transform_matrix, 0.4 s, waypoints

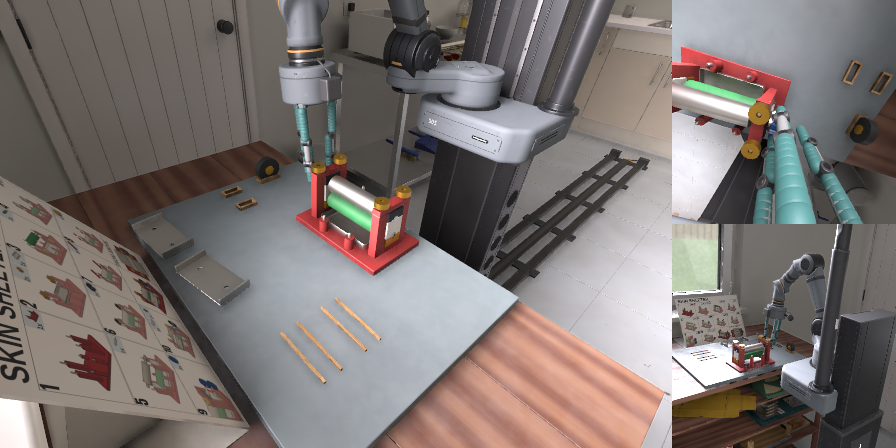R 501 -49 109, 0 13 -99, 87 -48 -6, 39. Base. Camera 914 474 467, -54 -60 -60, -76 65 3
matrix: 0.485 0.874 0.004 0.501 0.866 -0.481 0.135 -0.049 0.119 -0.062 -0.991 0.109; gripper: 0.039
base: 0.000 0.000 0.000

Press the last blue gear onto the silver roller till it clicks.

matrix: 0.485 0.874 0.003 0.501 0.866 -0.481 0.137 -0.043 0.121 -0.063 -0.991 0.109; gripper: 0.029
